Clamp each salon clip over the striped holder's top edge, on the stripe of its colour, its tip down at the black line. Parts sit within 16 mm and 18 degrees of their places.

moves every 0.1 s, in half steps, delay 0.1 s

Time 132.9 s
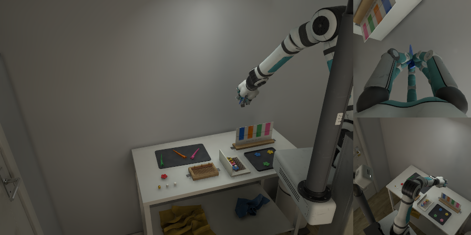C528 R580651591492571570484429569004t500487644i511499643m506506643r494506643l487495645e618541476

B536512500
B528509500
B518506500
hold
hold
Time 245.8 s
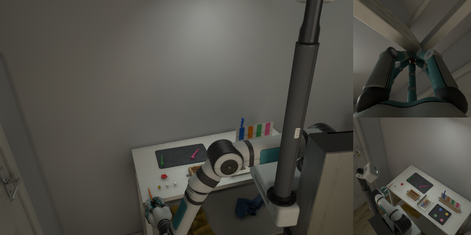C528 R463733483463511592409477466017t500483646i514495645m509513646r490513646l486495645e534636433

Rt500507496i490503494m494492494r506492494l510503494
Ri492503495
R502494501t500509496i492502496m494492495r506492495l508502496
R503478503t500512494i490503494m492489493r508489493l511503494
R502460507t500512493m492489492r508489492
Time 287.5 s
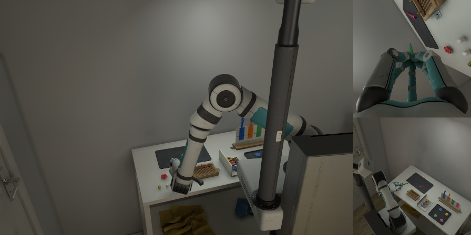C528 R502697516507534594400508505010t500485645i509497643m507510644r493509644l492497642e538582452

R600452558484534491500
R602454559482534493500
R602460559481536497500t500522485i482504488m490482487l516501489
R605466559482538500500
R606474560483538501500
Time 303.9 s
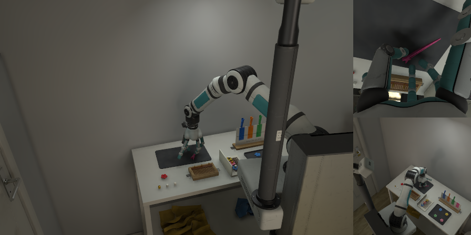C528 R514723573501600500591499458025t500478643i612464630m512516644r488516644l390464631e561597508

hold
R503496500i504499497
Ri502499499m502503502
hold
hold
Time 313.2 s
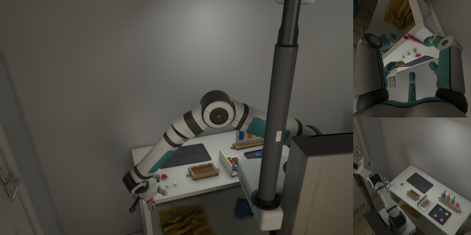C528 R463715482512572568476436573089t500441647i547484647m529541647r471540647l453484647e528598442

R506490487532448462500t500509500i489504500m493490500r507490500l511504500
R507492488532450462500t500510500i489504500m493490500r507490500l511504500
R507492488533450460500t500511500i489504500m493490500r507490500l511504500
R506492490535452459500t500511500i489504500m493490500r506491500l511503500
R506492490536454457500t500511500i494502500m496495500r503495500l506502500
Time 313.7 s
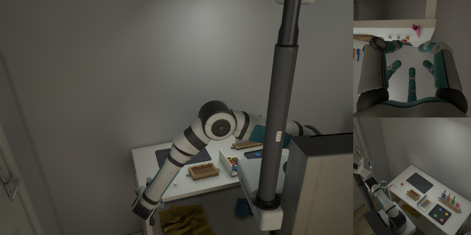C528 R464712479496545589425439527056t500457647i531490647m519526647r481526647l469490647e527602432

R507492488538454458500t500511500i495501500m497496500r502497500l505501500
R507492488539456457500t500511500
R508492491539458460500t500503499i493502498m496494498r504495498l507502498
R506492492533466467500t500510495i483505492m490486492r511486492l517506492
R507494495522476477500t500503500i501500500m500501500r501500500l499500500
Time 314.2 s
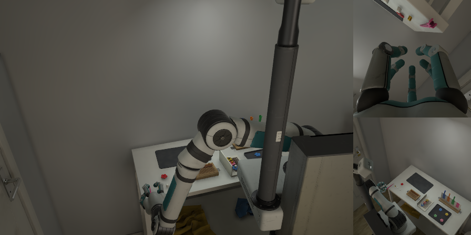C528 R464709476471518594407473476034t500470645i521493645m513518645r487518645l479493645e526606427

R504498498512488489500t500505499i497501498m498498498r502497498l503501498
R502498501t500508497i493503496m495493496r505493496l508502496
R502498501500500500500t500499501i506498502m504505502r496505502l495498502
hold
R502502501t500493503i511496504m507510504r493510504l488496504
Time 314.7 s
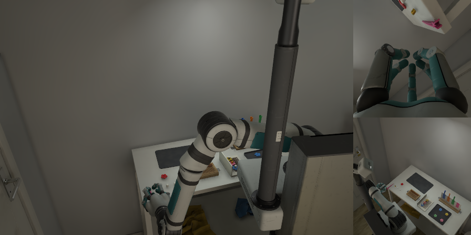C528 R464709476466515593407479470031t500475645i522493645m513519645r487519645l479493645e526606426

R503518503500500500500t500495501i508498502m505506502r495506502l492498502
R503538503r497504501
R500556503t500498500
R502566504
R503560503500500503500
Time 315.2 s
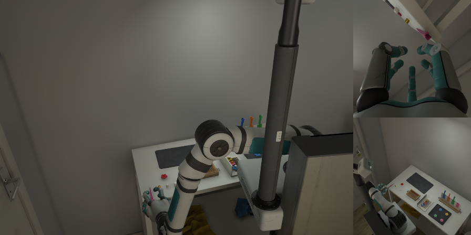C528 R464721476467515593407479470045t500469646i529491647m518524647r482525647l471491647e523617426

R503544503
R502524501
hold
hold
hold
hold
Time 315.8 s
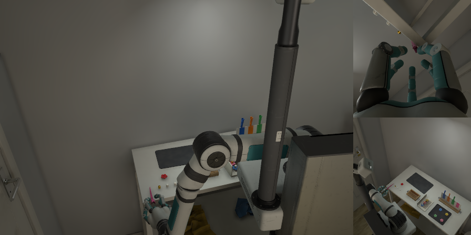C528 R464727476466514593407478470045t500469646i530491647m518524647r482525647l471491647e522623426

hold
R503498503
hold
R502500501
hold
R502498501
R502500504
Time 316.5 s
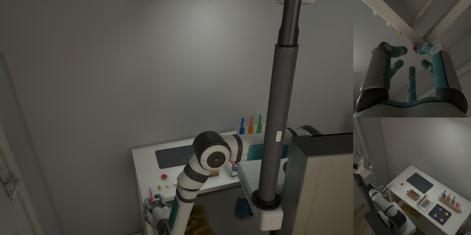C528 R464727477466514593407478470045t500469646i530491647m518524647r482525647l471491647e522623426

R500512513
R496524520
R495524525
R495516525
R499508517
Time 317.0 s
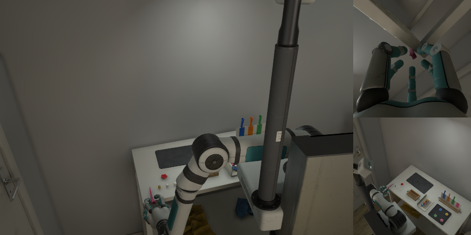C528 R463732481466514593407478470045t500469646i530491647m518524647r482525647l471491647e521628429

hold
hold
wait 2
Rt500501500i498500500m498498500r501499500l502500500
Rt500505500i495501500m496495500r503496500l506501500
R503498500t500508500i491502500m494493500r505493500l509503500
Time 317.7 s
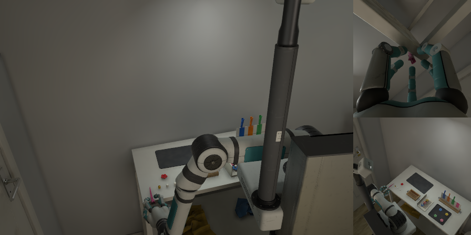C528 R463733482466514593407478470044t500470646i529491647m517524647r482525647l472491647e521629430

Rt500510500i489503500m494491500r506491500l510504500
Rt500510500i492503500m496495500r506491500l506502500
Rt500505500i494502499m496495499r503495499l506502499
Rt500501500i498501499m498498499r501499499l503501499
Rt500503498i493502497m495494497r504495497l507502497
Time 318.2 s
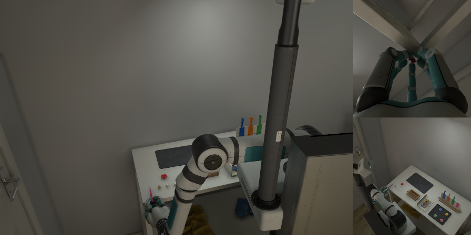C528 R463733482466514593407478470020t500482647i518494647m510515647r489514647l482494647e521629430

Rt500501500i499501500m499499500r501499500l501500500
Rt500501499i498501499m499498499r501499499l502500499
Rt500504498i496501497m497495497r503497497l505501497
Rt500507496i491503495m494491494r505493495l509503495
Rl509503495
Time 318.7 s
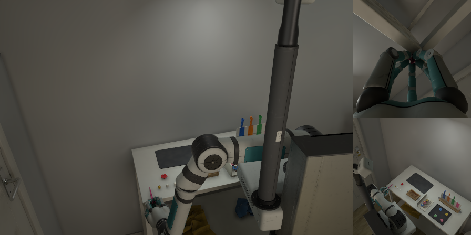C528 R463733482466514593407478470014t500484645i512496644m508512645r492512644l488496644e521629430

Rt500507497l505502497
Ri497501498m496494496l504501498
hold
hold
hold
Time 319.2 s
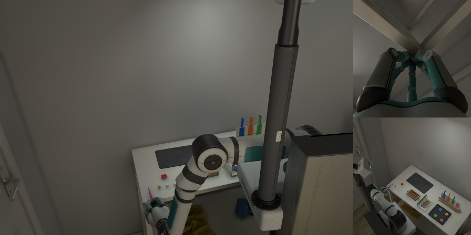C528 R463733482466514593407478470012t500484646i510497643m507511645r492511644l490497643e521629430

R502478501t500511494i492502495m493490493r506491494l510502494
R500456506t500512493i490503494m492488492r507490493l511503493
R497444526m492488491
R492444543r507490493
R491454548i491502494
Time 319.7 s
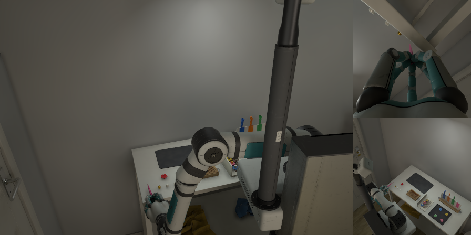C528 R462724486466514593407478470011t500485645i509497642m507510644r493510643l490497643e522619434

R493466539m492489492
R496480523l511502493
hold
hold
hold
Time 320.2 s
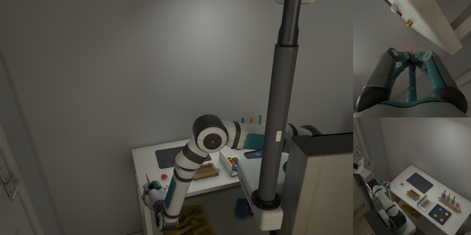C528 R460718493466514593407478470011t500484645i509497642m507510644r493510643l490497643e522615437

hold
Rt500514491i489503492m491487490r509488491l513503491
Rt500516490i487503491m490485489r510486490l515504490
Rm490485488r510486489l516504489
Ri486503490
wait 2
Rt500518488i483504488m488483486r511483487l518504487
Rm488482485r512483486l519504486
Rt500519488i483504487
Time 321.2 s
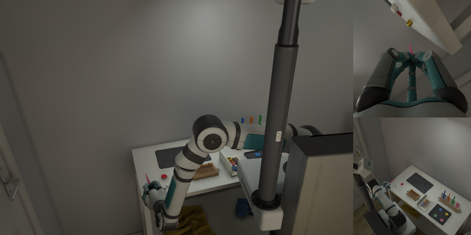C528 R461718493466514593407478470010t500485645i508497642m506510644r493510643l490497643e522615437

hold
hold
R524488512498506493500
R546474526497512485500
R570460541494518479500
R588452551492524475500
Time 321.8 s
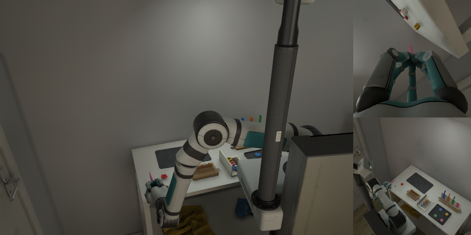C528 R467714496473518595404485476010t500485645i509497642m507510644r493510643l491497643e525606440

R597448555491528474500
R600448555488530474500
R599448557485532477500
R599448557484532482500t500519487i482504487m489482486r511483486
R599448557483532486500
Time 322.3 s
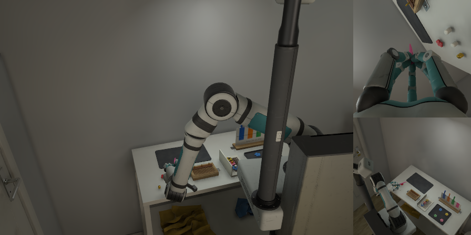C528 R494701512504532595400506502010t500485645i508497642m507510644r493510643l491497643e535586451

R600448558483534489500
R600450558481534492500
R602454559480536493500
R603460561480538496500
R603468561482538500500
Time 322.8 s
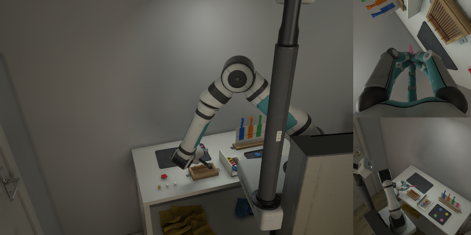C528 R523688527536547581407518531010t500485645i508497642m507510644r493510643l491497643e552570463

R605474562482538503500
R608480562481538505500
R608484562482538506500
R608486562485540508500
R608488562485540511500t500520487m489483487l520503486
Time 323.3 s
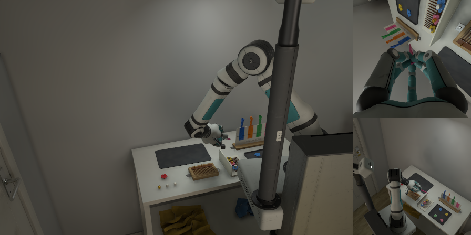C528 R553683544558561554422523558010t500485645i508497642m507510644r493510643l491497643e568563476

R608488562487538512500
R610488561490538515500
R609488560491538516500
R609488560493536518500
R609488560496534520500
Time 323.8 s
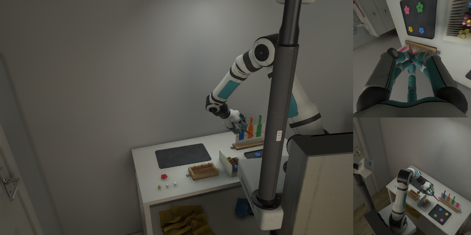C528 R582681561562575523445521581010t500485645i508497642m507510644r493510643l491497643e584562487

R612488560499532520500
R612488560500530518500
R609490560502526520500
R608494562505524519500
R608500564506522521500
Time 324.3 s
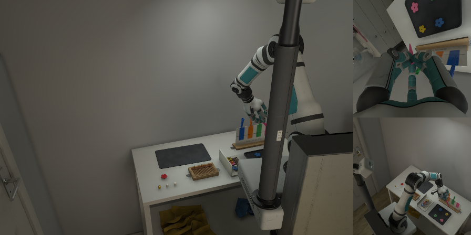C528 R612679578550586505467514593010t500485645i508497642m507510644r493510643l491497643e599564496

R604508569507520519500
R596518575510516519500
R583530578510510519500
R555542572507504516500t500520486i482503487m490483488
R521548562504498514500
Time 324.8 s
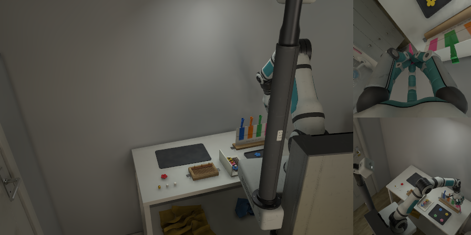C528 R638685599534594504481502598010t500485645i508497642m507510644r493510643l491497643e612576509

R491540542504494511500
R479528522503492505500
R484512507
R493504499
hold
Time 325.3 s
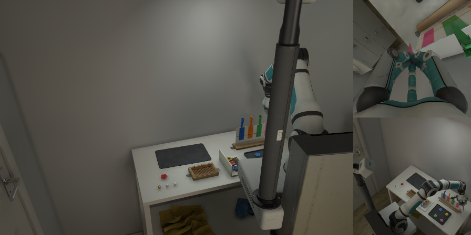C528 R636693607528596507477500597010t500485645i508497642m507510644r493510643l491497643e613582514

hold
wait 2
R501498496
R500498494
hold
Rt500521486m490484488r510483487
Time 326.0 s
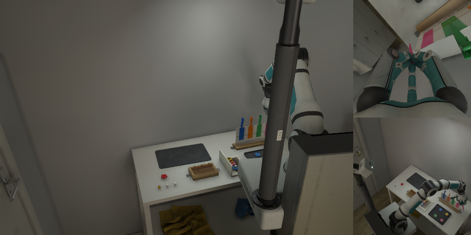C528 R635693607528596507476499597010t500485645i508497642m507510644r493510643l491497643e613582514

hold
hold
R500500497499500502500
R498504496
R498506496
R498504496502498501500
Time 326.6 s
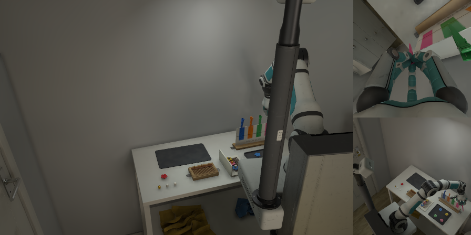C528 R635694606527596507476500597010t500485645i508497642m507510644r493510643l491497643e613582514

hold
hold
hold
R501500498
R500500497
R498500496
